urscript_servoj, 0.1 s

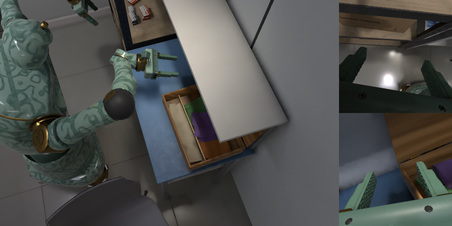R joints 147 16 -125 114 81 -110 -21, 661 -136 196, 90 -35 -26, -36 -93 0, 66. L joints 132 99 -104 136 -119 85 -2, 461 367 68, 44 -17 -88, -28 -96 4, 90. Torso joints 129. Base. Camera 393 -685 1144, 16 36 -92, 91 -41 0
servoj([2.5675, 0.2788, -2.1850, 1.9956, 1.4124, -1.9145, -0.3660]) # right
rq_move(101) # right
servoj([2.3115, 1.7320, -1.8078, 2.3814, -2.0799, 1.4770, -0.0291]) # left
rq_move(46) # left
set_torso([0.129])
set_base([0.000, 0.000, 0.0000])

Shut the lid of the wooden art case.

servoj([2.5685, 0.2777, -2.1849, 1.9966, 1.4141, -1.9161, -0.3643]) # right
servoj([2.3117, 1.7342, -1.8075, 2.3821, -2.0794, 1.4768, -0.0305]) # left
set_base([0.009, -0.001, -0.0056])
